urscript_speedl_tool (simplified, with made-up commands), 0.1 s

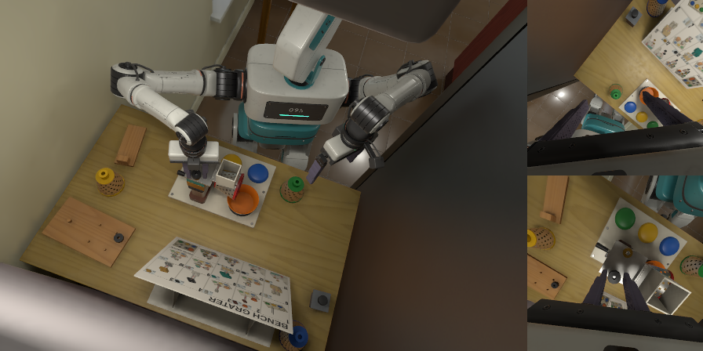R -80 965 425, 0 100 0, 100 0 4, 37. L 293 812 397, 0 100 0, -85 0 -52, 128. Base. Camera 1171, 12 91 40, 99 -13 0

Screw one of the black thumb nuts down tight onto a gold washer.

right: speedl(in_tool([-0.001, -0.007, 0.004, 0.00, 0.02, -1.90]), a=5)
right: rq_move(181)
left: speedl(in_tool([0.000, 0.000, 0.000, 0.00, 0.00, 0.00]), a=5)
left: rq_move(0)
set_base([0.000, 0.000, 0.00])
